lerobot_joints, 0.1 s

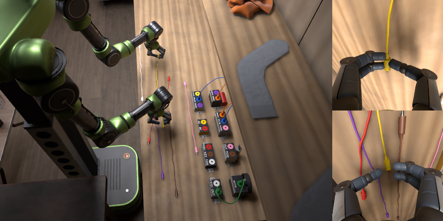R joints -35 8 83 14 -111 39, 423 21 32, 27 -4 -96, 96 0 27, 21, tips 0 -19 130, 12 18 131, -12 18 130. L joints 41 12 79 -18 -97 -59, 448 527 42, 36 -6 -93, -88 31 -37, 4, tips 0 10 125, 12 -11 130, -12 -11 130. Torso joints 768. Base. Camera 373 -755 1284, 5 57 -82, 100 -10 0
{"right_j1.pos": -35.4, "right_j2.pos": 7.5, "right_j3.pos": 82.7, "right_j4.pos": 13.6, "right_j5.pos": -110.9, "right_j6.pos": 39.2, "right_grip.pos": 16, "right_thumb_x.pos": 0.0, "right_thumb_y.pos": -19.3, "right_thumb_z.pos": 129.6, "right_index_x.pos": 11.5, "right_index_y.pos": 18.5, "right_index_z.pos": 130.6, "right_middle_x.pos": -11.5, "right_middle_y.pos": 18.5, "right_middle_z.pos": 130.5, "left_j1.pos": 40.6, "left_j2.pos": 12.0, "left_j3.pos": 78.5, "left_j4.pos": -17.5, "left_j5.pos": -97.2, "left_j6.pos": -59.3, "left_grip.pos": 3, "left_thumb_x.pos": 0.0, "left_thumb_y.pos": 10.3, "left_thumb_z.pos": 124.6, "left_index_x.pos": 11.5, "left_index_y.pos": -10.7, "left_index_z.pos": 129.5, "left_middle_x.pos": -11.5, "left_middle_y.pos": -11.1, "left_middle_z.pos": 130.0, "t1.pos": 768.2, "forward.pos": 0.0, "left.pos": 0.0, "turn_left.pos": 0.0}

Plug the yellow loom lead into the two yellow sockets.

{"right_j1.pos": -36.4, "right_j2.pos": 5.1, "right_j3.pos": 86.6, "right_j4.pos": 9.1, "right_j5.pos": -111.5, "right_j6.pos": 33.2, "right_grip.pos": 16, "right_thumb_x.pos": 0.0, "right_thumb_y.pos": -19.0, "right_thumb_z.pos": 129.0, "right_index_x.pos": 11.5, "right_index_y.pos": 17.9, "right_index_z.pos": 130.2, "right_middle_x.pos": -11.5, "right_middle_y.pos": 17.9, "right_middle_z.pos": 130.1, "left_j1.pos": 40.4, "left_j2.pos": 11.8, "left_j3.pos": 77.9, "left_j4.pos": -17.5, "left_j5.pos": -96.6, "left_j6.pos": -59.0, "left_grip.pos": 0, "left_thumb_x.pos": 0.0, "left_thumb_y.pos": -10.1, "left_thumb_z.pos": 107.7, "left_index_x.pos": 11.5, "left_index_y.pos": 9.5, "left_index_z.pos": 116.2, "left_middle_x.pos": -11.5, "left_middle_y.pos": 10.3, "left_middle_z.pos": 115.6, "t1.pos": 768.2, "forward.pos": 0.0, "left.pos": -0.2, "turn_left.pos": 0.0}
